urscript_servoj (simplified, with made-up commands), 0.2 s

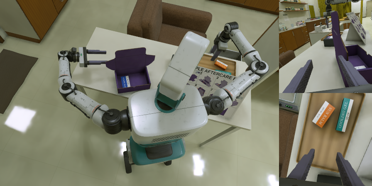R joints 113 67 -115 75 -80 89 -65, 482 -504 140, 0 1 -100, -95 32 0, 59. L joints 72 45 -83 40 -17 93 -104, 561 246 161, 1 -98 -21, -100 -1 0, 70. Torso joints 390. Base. Camera -212 207 1165, 42 -12 -90, -18 -98 5
right: servoj([1.9747, 1.1638, -2.0072, 1.3062, -1.3940, 1.5499, -1.1363])
right: rq_move(137)
left: servoj([1.2635, 0.7919, -1.4527, 0.6941, -0.2915, 1.6153, -1.8150])
left: rq_move(115)
set_torso([0.390])
set_base([0.000, 0.000, 0.0000])

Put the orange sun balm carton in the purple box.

right: servoj([1.9285, 1.1917, -2.0094, 1.1572, -1.4084, 1.5234, -1.0562])
set_base([0.000, 0.000, 0.0001])
